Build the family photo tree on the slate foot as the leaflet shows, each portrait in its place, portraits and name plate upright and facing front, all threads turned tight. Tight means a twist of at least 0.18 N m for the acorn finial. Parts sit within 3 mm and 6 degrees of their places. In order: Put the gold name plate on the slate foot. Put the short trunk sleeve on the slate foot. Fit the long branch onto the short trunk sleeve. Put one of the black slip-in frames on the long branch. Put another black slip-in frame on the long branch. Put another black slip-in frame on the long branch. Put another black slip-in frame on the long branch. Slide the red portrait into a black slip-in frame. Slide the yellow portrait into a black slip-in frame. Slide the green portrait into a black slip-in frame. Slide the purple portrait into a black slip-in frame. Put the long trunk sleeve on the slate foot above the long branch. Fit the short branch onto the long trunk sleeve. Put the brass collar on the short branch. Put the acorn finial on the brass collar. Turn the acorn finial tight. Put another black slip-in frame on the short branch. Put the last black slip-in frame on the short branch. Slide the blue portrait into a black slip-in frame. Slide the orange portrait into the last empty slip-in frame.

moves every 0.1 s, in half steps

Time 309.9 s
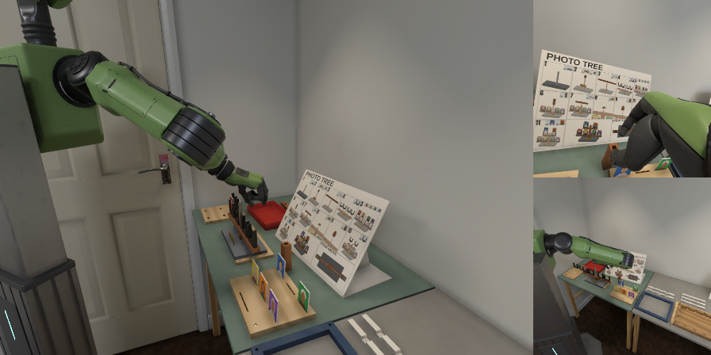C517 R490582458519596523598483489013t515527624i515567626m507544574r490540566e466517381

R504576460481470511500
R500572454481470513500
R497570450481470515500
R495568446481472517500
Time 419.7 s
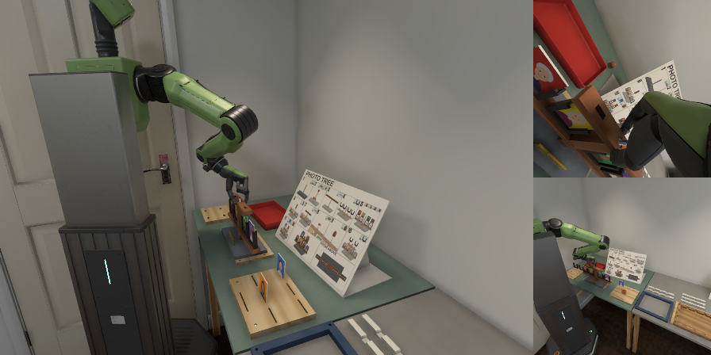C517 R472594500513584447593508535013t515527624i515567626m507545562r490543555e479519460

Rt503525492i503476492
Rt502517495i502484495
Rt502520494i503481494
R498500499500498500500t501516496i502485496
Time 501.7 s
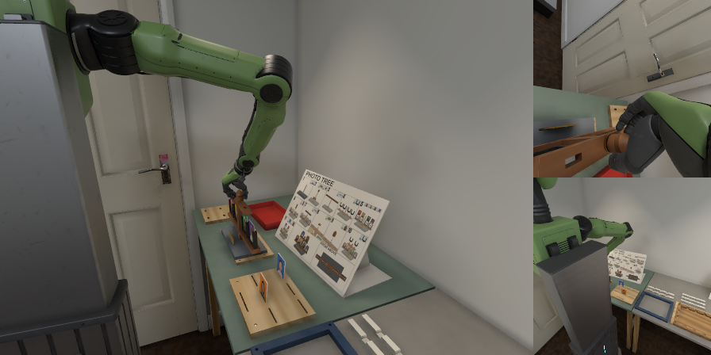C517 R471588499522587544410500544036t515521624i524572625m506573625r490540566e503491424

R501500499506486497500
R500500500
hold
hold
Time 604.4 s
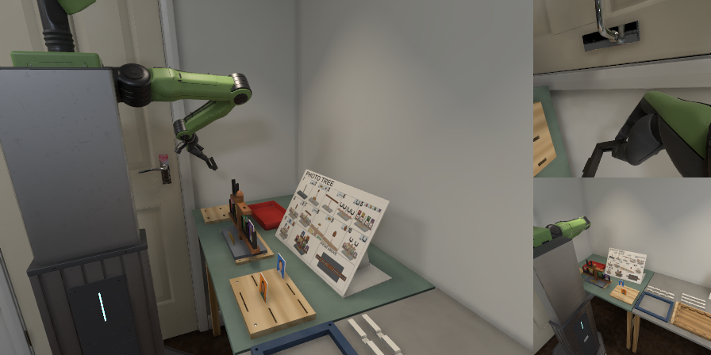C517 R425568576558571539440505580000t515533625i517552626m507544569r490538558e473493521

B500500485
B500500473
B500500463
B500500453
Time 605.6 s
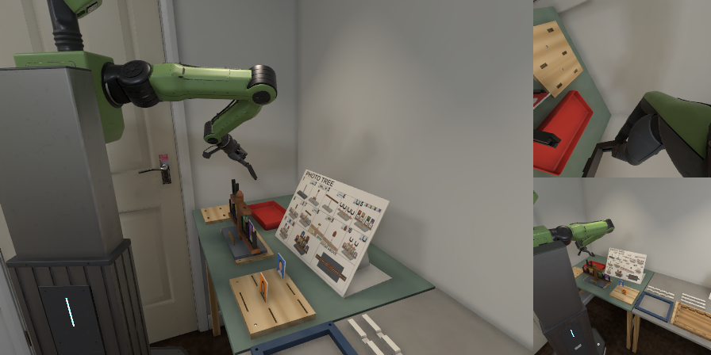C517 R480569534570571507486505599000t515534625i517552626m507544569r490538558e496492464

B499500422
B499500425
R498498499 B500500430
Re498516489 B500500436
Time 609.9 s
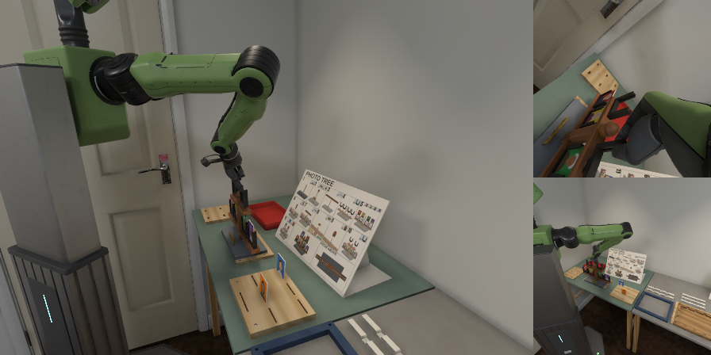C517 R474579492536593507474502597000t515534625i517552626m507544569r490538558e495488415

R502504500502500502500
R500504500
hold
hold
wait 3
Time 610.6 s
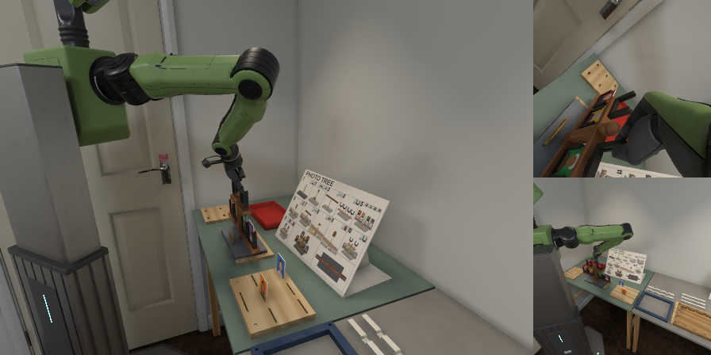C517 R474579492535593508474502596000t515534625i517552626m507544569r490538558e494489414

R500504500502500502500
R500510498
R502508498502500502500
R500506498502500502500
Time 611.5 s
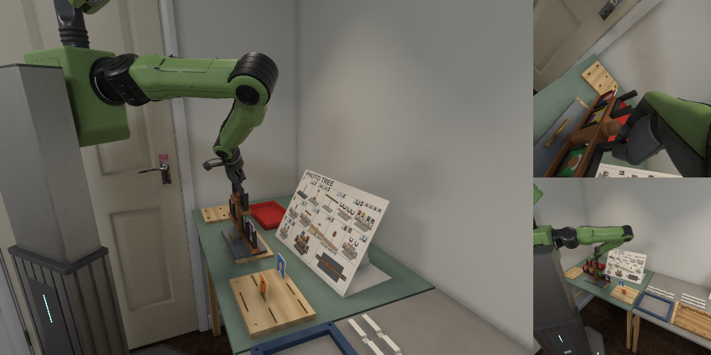C517 R474581492533594509474500597000t515533625i517552626m507544569r490538558e493492412

Rt500499500i500502501
Rt500498500i499503501
Rt500497500i499504501
Rt500494499i498512500m500500501r500500502
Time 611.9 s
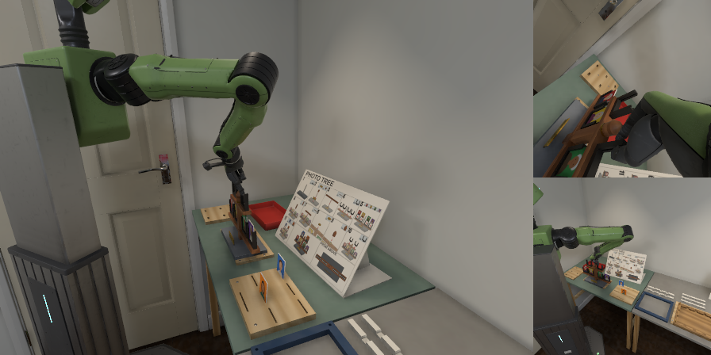C517 R474581492533594509474500597004t514530625i517554626m507544569r490538558e493491412

Rt500493499i498515500m500500503r500501504
Rt500497500i499510499m500500504r500501505
Rt501502500i500504499r500501504
Rr500501503
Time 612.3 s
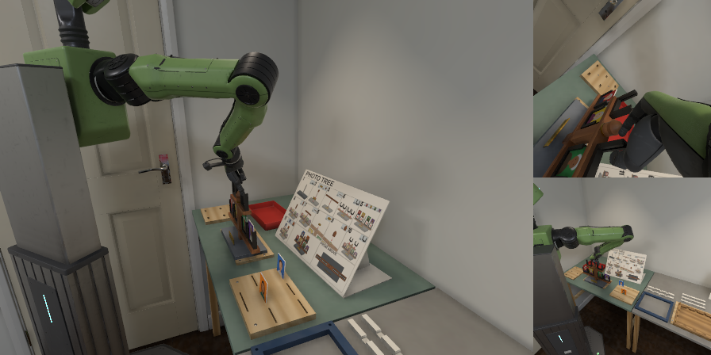C517 R474581492533594509474500597015t515525625i515566626m507544573r490539564e493491412

Ri500499500m500500501r500501502
Rt500501500
R498492500500500496500
R494480499499502490500
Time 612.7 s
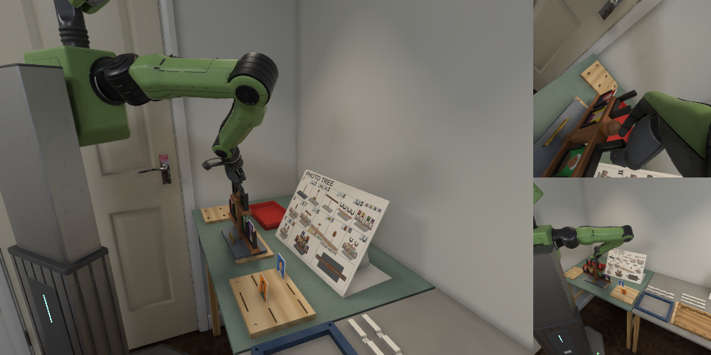C517 R474580492535593509474500597012t515528625i515566626m507544574r490540565e493492411

R494466503495504487500r500500501
R495456511491506489500
R505460525494510495500
R524474537504514504500
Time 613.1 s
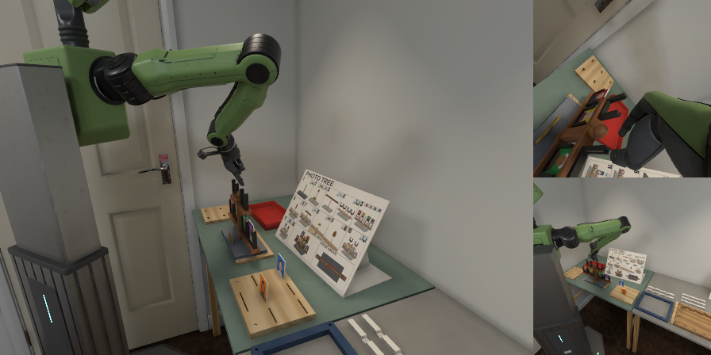C517 R474573494541591504479505598012t515528625i515566626m507544574r490540566e497481423

R538492536511520513500
R546512521512522521500
R551526508511524525500
R552532502511526525500
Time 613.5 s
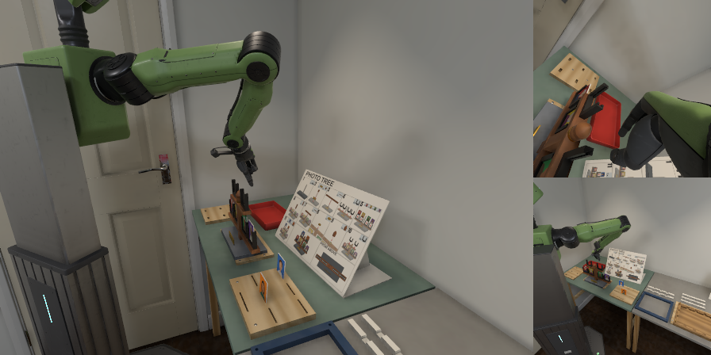C517 R483574499529596505494496600012t515528625i515566626m507544574r490540566e497479424

R550532499511526525500
R549530493511524525500
R548530487511524527500
R548530481511524527500
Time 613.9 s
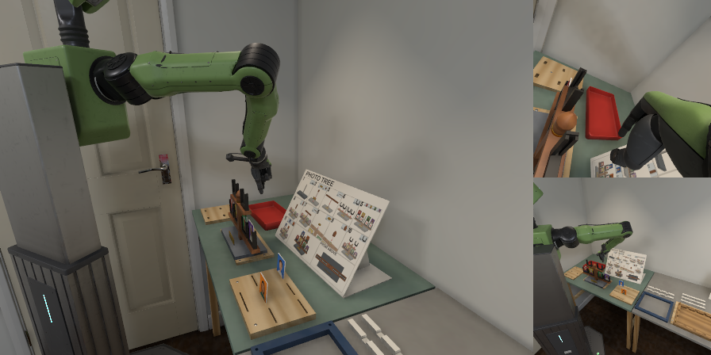C517 R494582497508599510517489598012t515528625i515566626m507544574r490540566e495486416

R547532477511526527500
R547530475511526527500
R543530471511524525500
R542530464509524525500
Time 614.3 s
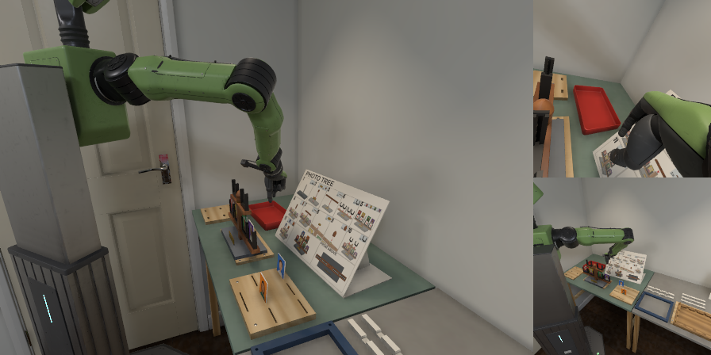C517 R503589492491598518537486592012t515528625i515566626m507544574r490540566e492494408

R539530458509524527500
R535530454511524527500
R531530451511524527500
R528528447509524527500
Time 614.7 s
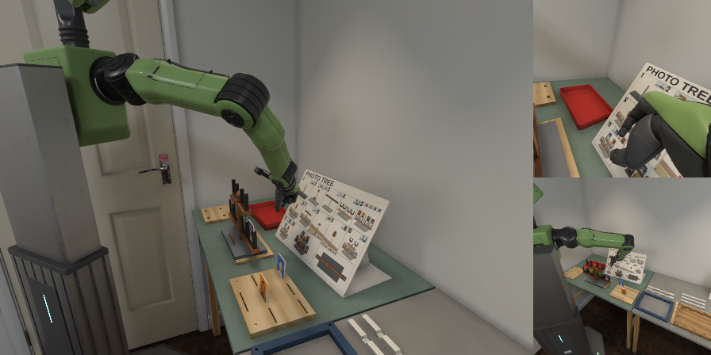C517 R510595482475592529555489583012t515528625i515566626m507544574r490540566e487502402

R524528442509524529500
R521528440511524527500
R517528435511524527500
R511526433509522527500
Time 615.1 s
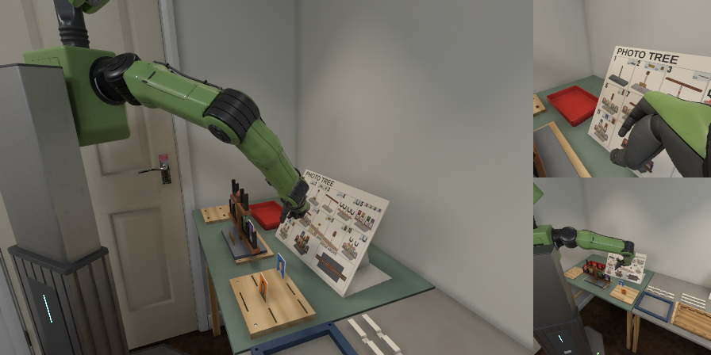C517 R514600471464584540569495573012t515528625i515566626m507544574r490540566e482509396

R508526430509522529500
R502526428511524529500
R498524427511522527500
R493522431509520525500
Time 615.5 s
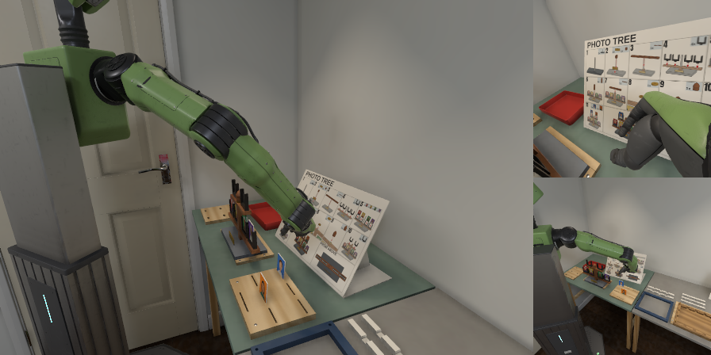C517 R514605456455572553580506560012t515528625i515566626m507544574r490540566e476517392

R490518441508518523500
R489514451506514519500
R492508467505508513500
hold
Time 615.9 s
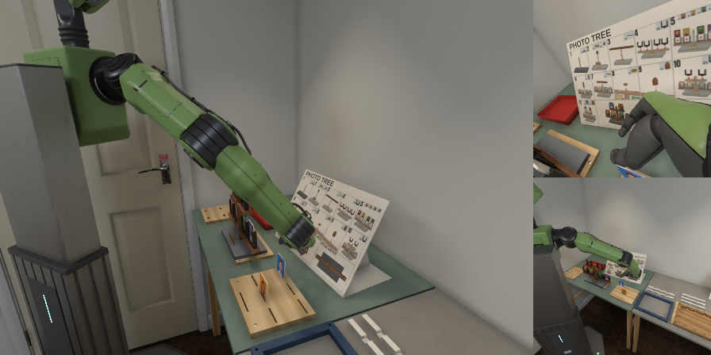C517 R512607445451562561584515552012t515528625i515566626m507544574r490540566e471521389

hold
hold
hold
B500500499
B500500490
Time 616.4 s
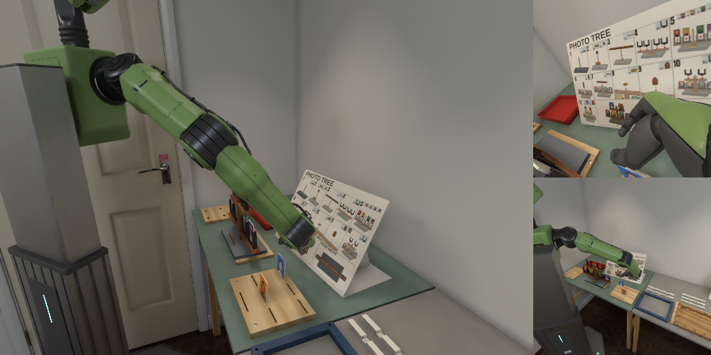C517 R512607445451562561584515552012t515528625i515566626m507544574r490540566e471521389

B500500475
R498502498 B500500465
R498502496 B500500469
R500500498
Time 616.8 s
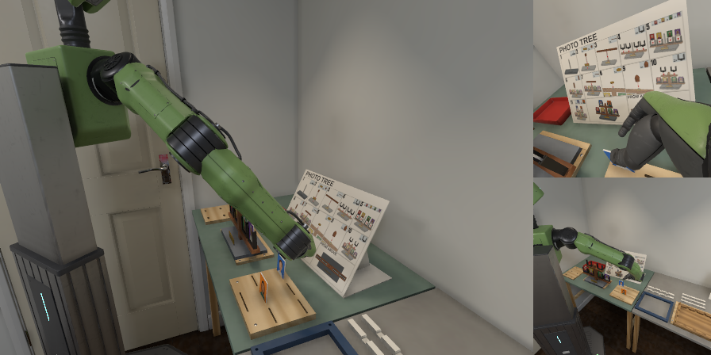C517 R511608433457562565588515545012t515528625i515566626m507544574r490540566e466521381

R502498504500500500500
hold
hold
hold
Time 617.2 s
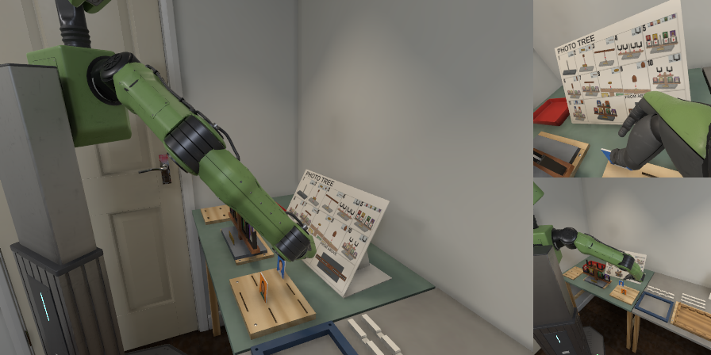C517 R512608433457562565588515544012t515528625i515566626m507544574r490540566e466521380

R498500498
hold
hold
hold
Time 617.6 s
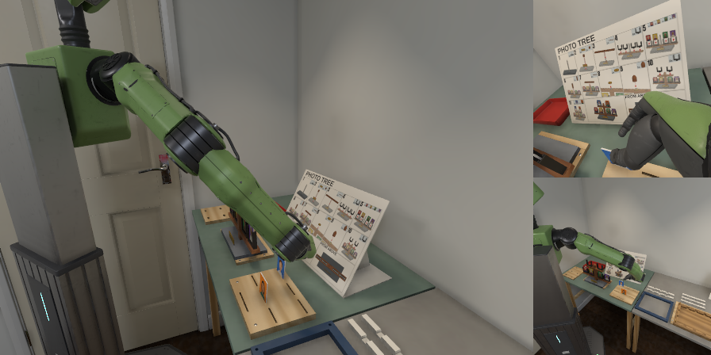C517 R512608433457562565588515544012t515528625i515566626m507544574r490540566e466521381

R496514508498504496500t500499500i500501500
R492528514494508494500
R485538522492510490500
R485542528490512488500
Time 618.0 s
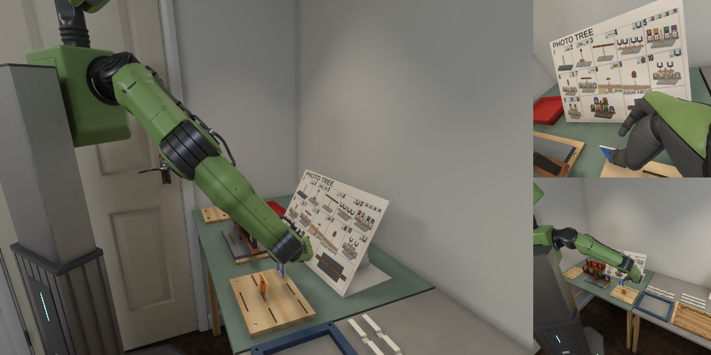C517 R510613436462566565591512540013t515527625i515566626m507544574r490540566e463524380

R485540528490510490500
R487532524492508490500
R492522516494506492500
R496514510
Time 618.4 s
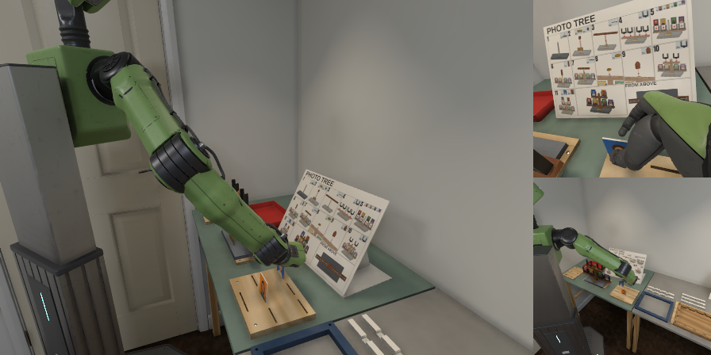C517 R508620441471572563594508533013t515527625i515566626m507544574r490540566e458529380

R498506506498502498500
hold
hold
hold
Rt500506500i500494500
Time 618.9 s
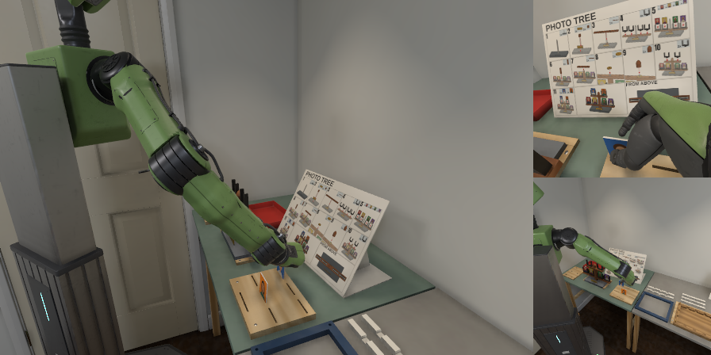C517 R508621441473573563594507533013t515527625i515566626m507544574r490540566e458530380

hold
Rt500506500i500493500
Rt500505500i501493500
Rt500505500i501493500
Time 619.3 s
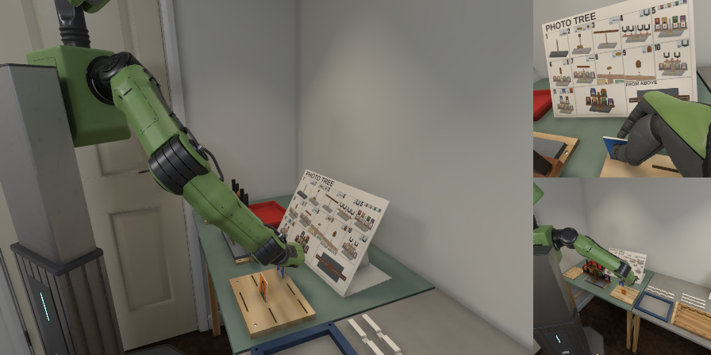C517 R508621441473573563594507533002t515534625i516559626m507544574r490540566e458530380

Rt500505500i501493500
Rt500505500i501494499
Rt500506500
Rt500504499i500496499
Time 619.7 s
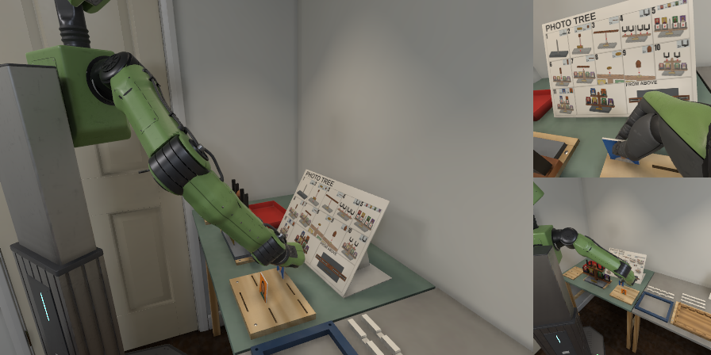C517 R508621441473573563594507533000t515537626i517552626m507544574r490540566e458530380

Rt501509497i501493498m500500499r500501498
Rt501513495i502488496m500500497r500500497
Rt501513495r500500497
Ri502488495m500500497r500500497
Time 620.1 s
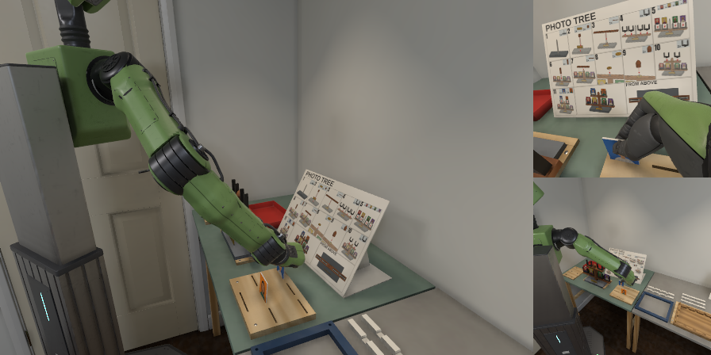C517 R508621441473573563594507533000t515538625i517551626m507544571r490540564e458530380

Rr500499498
hold
Rr500499499
Rr500499498
hold
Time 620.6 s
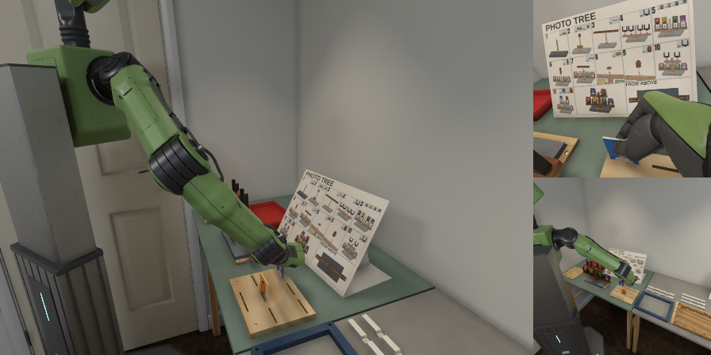C517 R508621441473573563594507532000t515539624i517552626m507544570r490539560e458530380

Rr500499498
hold
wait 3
R500494500
R500482500e500482500
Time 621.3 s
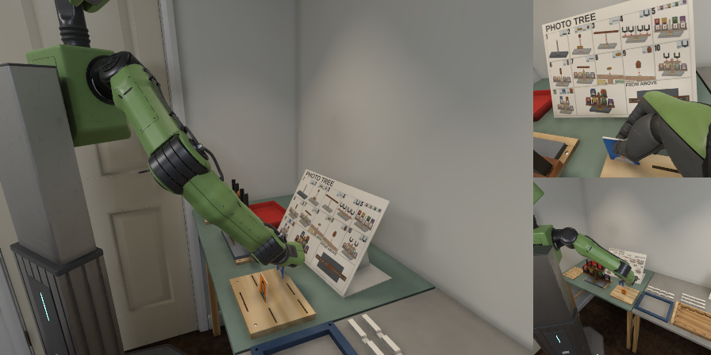C517 R508620441473573563594508532000t515539624i517552626m507544570r490538559e458530380

R498466500e500466500
R498454500e500456500
R498454500e500454500
R498462500e498464500
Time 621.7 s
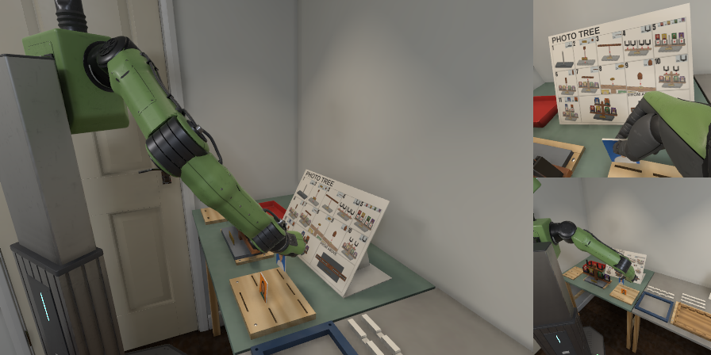C517 R508611441473573563594507533000t515539624i517552626m507544570r490538559e458521380

R498480500
hold
hold
hold
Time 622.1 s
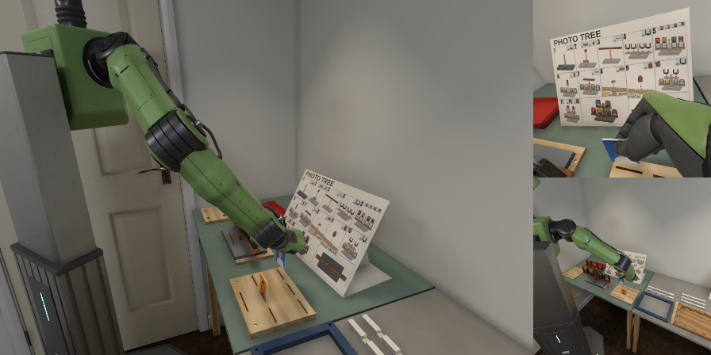C517 R508610441472573563594508533000t515539624i517552626m507544570r490538559e458519380

hold
R510490520498504500500
R519480542498508500500
R526466567496512502500
